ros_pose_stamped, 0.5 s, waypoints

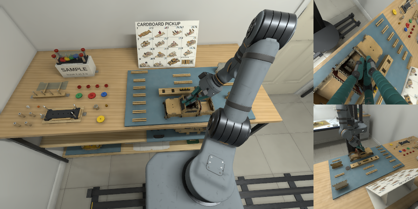R 455 -23 98, 0 59 -81, 0 81 59, 9. Base. Camera 10 165 776, 54 -3 -84, -6 -100 0
pose: {position: {x: 0.4548, y: -0.0229, z: 0.0978}, orientation: {x: 0.000, y: -0.951, z: -0.308, w: 0.001}}
gripper: {position: 0.0092}
base: {forward: 0.0000, left: 0.0000, turn_left: 0.000}

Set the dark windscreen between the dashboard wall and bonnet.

pose: {position: {x: 0.4549, y: -0.0245, z: 0.0966}, orientation: {x: 0.000, y: -0.951, z: -0.308, w: 0.001}}
gripper: {position: 0.0244}
